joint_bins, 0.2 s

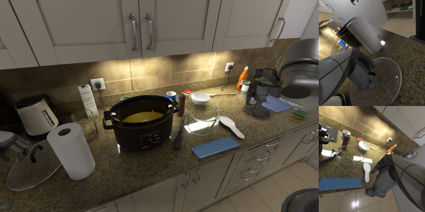R joints 76 128 -74 138 76 -65 71, 425 -550 1212, 0 0 -100, 83 -56 0, 31, tips 13 18 134, 16 84 135, 6 47 80, -11 43 71. L joints 78 58 -78 54 135 -82 -89, 706 381 1016, 0 0 -100, 10 99 0, 35, tips 14 -25 134, 25 -76 135, 6 -76 135, -11 -77 132. Torso joints 777. Base. Camera 138 -35 1498, 78 -33 -53, -38 -92 0

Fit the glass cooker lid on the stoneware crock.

128 128 128 128 128 128 128 77 128 128 128 128 128 128 128 128 128 128 128 128 128 128 128 128 128 128 128 88 128 128 128 128 128 128 128 128 128 128 128 128 128 129 128 128
